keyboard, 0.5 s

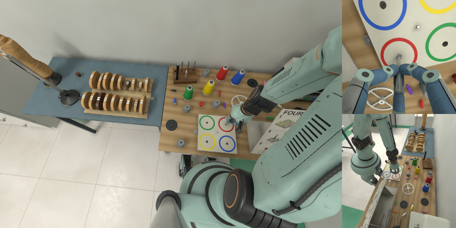R 319 649 216, 0 100 0, -62 0 78, 2, tips 0 -9 146, 8 4 146, -8 4 146. Base. Camera 740, 0 93 36, 100 0 0

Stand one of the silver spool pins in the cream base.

> f9 x1
